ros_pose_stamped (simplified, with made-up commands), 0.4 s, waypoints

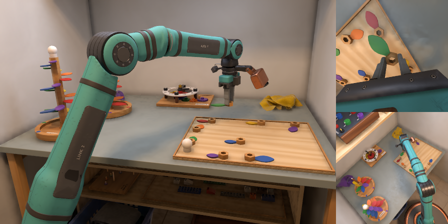R 737 -513 112, 1 -1 -100, 90 -43 1, 32. Base. Camera -456 -512 456, 93 22 -31, 21 -98 -4
pose: {position: {x: 0.7372, y: -0.5126, z: 0.1122}, orientation: {x: 0.844, y: 0.536, z: 0.002, w: 0.005}}
gripper: {position: 0.0316}
base: {forward: 0.0000, left: 0.0000, turn_left: 0.000}

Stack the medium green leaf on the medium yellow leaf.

pose: {position: {x: 0.7603, y: -0.3839, z: 0.2103}, orientation: {x: 0.850, y: 0.526, z: 0.000, w: 0.004}}
gripper: {position: 0.0297}
base: {forward: -0.0001, left: -0.0001, turn_left: 0.000}
